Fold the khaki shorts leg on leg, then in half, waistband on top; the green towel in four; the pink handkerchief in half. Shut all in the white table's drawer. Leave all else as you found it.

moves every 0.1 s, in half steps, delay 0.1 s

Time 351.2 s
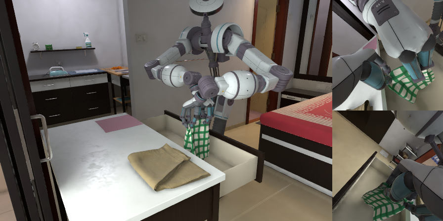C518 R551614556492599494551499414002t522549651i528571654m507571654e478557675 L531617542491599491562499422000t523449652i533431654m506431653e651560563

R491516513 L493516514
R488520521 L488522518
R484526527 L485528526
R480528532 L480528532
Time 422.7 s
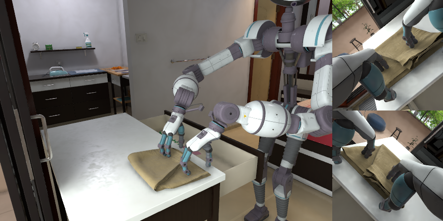C518 R505627498502600502433503426080t521508653i530608655m505609655e544562629 L529631461502600501592498538079t521492653i530392655m506392654e665593482

R498510499
R500510500 L502510501
R502508504 L502510504i499499500
R503508509m500499500 L503510509m501500501
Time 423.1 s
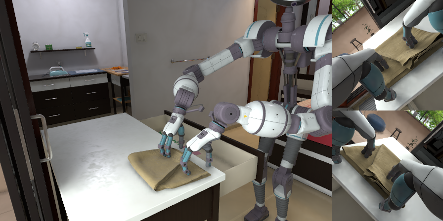C518 R505628498501600502433502426080t521508653i530608655m506609654e544562629 L529631461502600500592498538080t521492653i530392655m505391654e665593483

R504508515 L504510515
R505508521 L507510522m501501501
R505508525i499498500 L507510525m501502501
R506508526 L507510525i501501500
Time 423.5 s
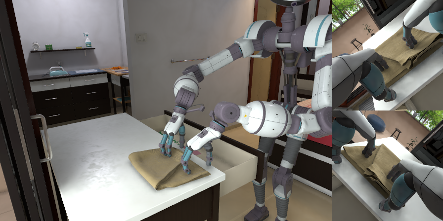C518 R506628500501600501433502426081t521508653i530609655m506610654e544563632 L530631464501600500592499538081t521492653i529391654m506390654e666594483

R506508526m500497501 L506508526
R505508528 L508508527
R507508529i500498500m500496501 L508510530m501503500
R507508529 L508510527
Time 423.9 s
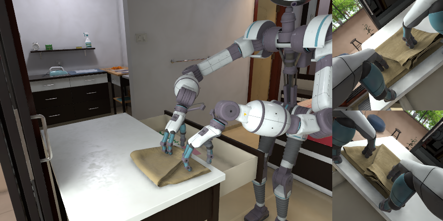C518 R508628505501600501433501426081t521508653i529609654m506610654e543563637 L532631469501600500592499538080t521492653i530391654m506391655e667596484

R502508521i500498500 L505510521
Ri500498500m500496500
hold
Li501501500m500501501
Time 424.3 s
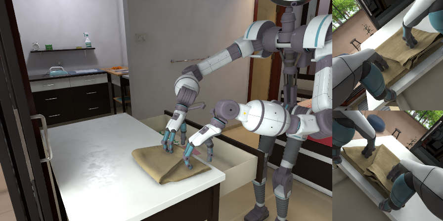C518 R509628508501600501433502426080t521508653i530608654m506609655e543564641 L532631472501600500592499538080t521492653i530392654m506392654e668598485

Ri500498501m499496500 Lm500501501
Ri500499501
hold
Li500500501
hold
Rm500498501
R501510503504502498500 L501508503502500494500m500500501
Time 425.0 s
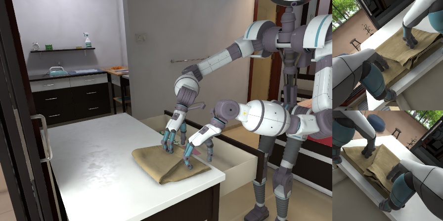C518 R509628508501600501433502426079t521508653i530608655m505607654e543563641 L532631472501600500592499538079t521492653i530392655m506392654e668597485

R501510506505504496500 L501508503503500492500
R503510509502502497500i500499499m500498500 L502510508503500495500
R504510515501500498500i500499499m500498500 L504512512501502498500i499500499
R506512519499500502500 L509512518499502502500
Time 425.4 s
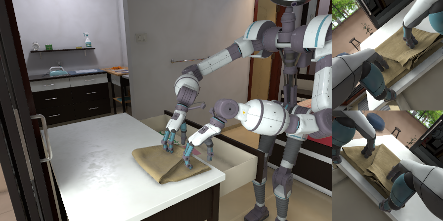C518 R509628509502600502432502427080t521508653i530608655m506608655e543563641 L532631472502600501592497539080t521492653i530392655m506392655e667597485

R509512523498502503500 L511514522499502504500
R509512526495502504500 L511514522498500506500m500501500
R511514527494500505500i500499500m500498500 L513514523497500508500
R510514528490500508500 L512514525498500511500i501501500
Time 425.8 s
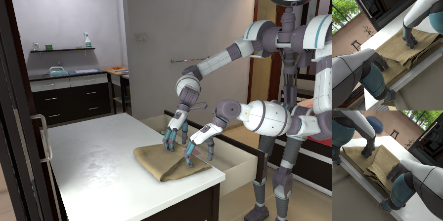C518 R510628512498600498432497427080t521508653i530608654m506608655e544565647 L534631476498600499592503538080t521492653i529392654m506391655e672600487

R511514527489500509500 L512514525496500512500
R510516528489502509500 L512514525495500514500
R511516527489502509500 L512516525494500515500
R511518527488500511500i500500501 L513518523494500515500m501502500
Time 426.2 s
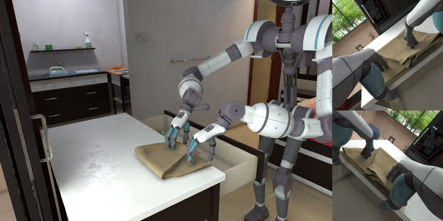C518 R512630517491599490433486427080t521508653i530608654m506609655e546569656 L536632480488599495592513538080t521492653i530392654m505391655e678605489

R512518525487500513500 L513518523493502517500
R511520527485500514500 L511518522492502519500
R509522526485502514500i500498500 L511518522494500520500
R509522526484500516500 L511520522494500520500
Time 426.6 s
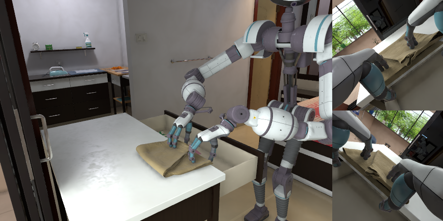C518 R514631521482596480435473429081t521508653i530609655m506609655e551574666 L537634485475596490589527537080t521492653i530392654m506391655e687610494

R509522526484500516500 L510520524492500522500
R510524524483500518500m500496499 L509520523491500523500
R509524523481502516500m500495499 L509520523491500523500
R507524522481502516500i500497500 L507520522490500525500
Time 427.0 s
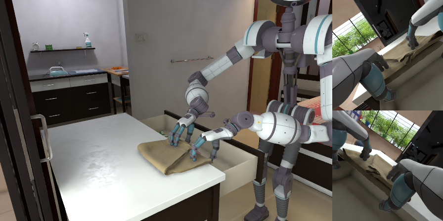C518 R515634525471590469439457433081t521508653i530609655m506610655e558582674 L539636489461591484584542535080t521492653i530392654m506391655e695616502

R505524521481502516500 L508520520490500525500i499500501
R505524518485500514500 L505520518491500520500
R503522514489500512500i500496500m500495500 L503518514493500517500m500503500
R500520510492500509500 L500514510495500511500
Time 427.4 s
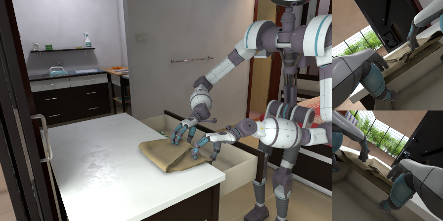C518 R516636528461582457445442440081t521508653i530610655m506610654e569591680 L539639492447582478576557531081t521492653i529391655m506391655e702622513

R500518507495502504500 L501512506498500506500
R499516504499502502500i499495500m500494500
Ri499494500 Li501502499m500503499
Ri499494500 L499508502
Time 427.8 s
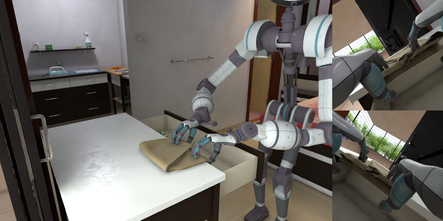C518 R516637529457577453448436443082t521508653i530610654m506610654e574596682 L539639494442578477572563530081t521492653i529391655m506391655e704624519

Ri500494501m499493501
Ri500493501
Rm500493500
hold
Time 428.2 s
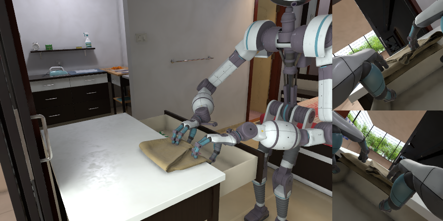C518 R516637529456577453448436443081t521508653i530610655m506609655e575596682 L539640494442578476572563530080t521492653i530391654m506391654e704624520

Rm500493499
Ri499493500 Lm500504500
Li500502501
Ri499492500 Lm500504501
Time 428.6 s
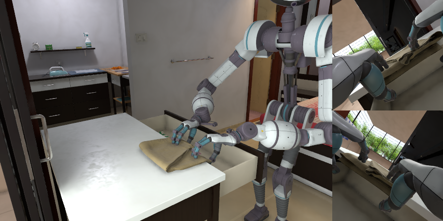C518 R516637529456577453448436443081t521508653i530609655m506609655e575596682 L539640494442578476572563530080t521492653i530391654m506391654e704624520

hold
Li500503500
Rm500493500
hold
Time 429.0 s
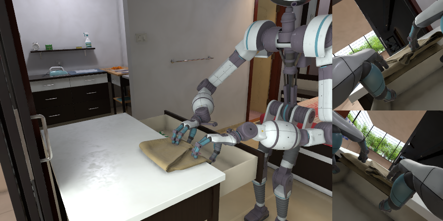C518 R516637529456577453448436443080t521508653i530608655m506608654e575596682 L539640494442578476572563530080t521492653i530392655m506392655e704624520

Lm501503500
Ri500493500
Rm500493499
Li501502500e501494484
Le503484453
Le503474429
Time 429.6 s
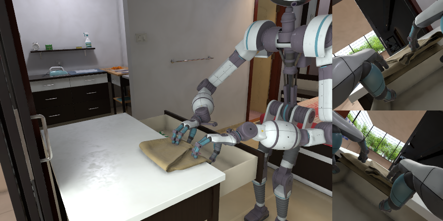C518 R516637529456577453448436443080t521508653i530608655m506608654e575596682 L539639494442578476572563530080t521492653i530392655m506392655e704624519

Li500501500m500503499e502466416
L497508501501500498500e497460413
Rm500494500 Le494456413
Le490454416
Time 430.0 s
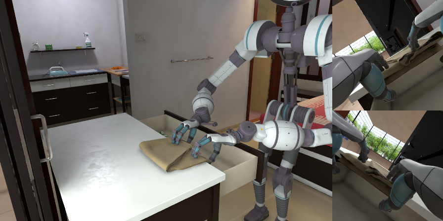C518 R516637529456577453448436443079t521508653i530608655m506608654e575596682 L539640494441577476571563530080t521492653i530392655m506392654e704618505

Le487450416
Le483446418
Le480442420
Li499501500e476440425
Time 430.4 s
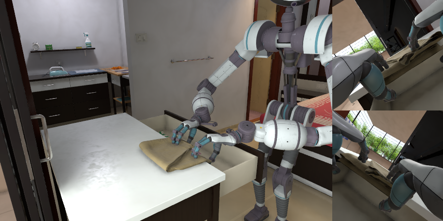C518 R516637529456577453448436443080t521508653i530608655m506608654e575596682 L539640494441577476571564530080t521492653i530392655m506392654e702609490

Rm501495500 Lm500502500e472440427
Lm500502501e469438432
L499508497501500496500e467436436
Le473450455
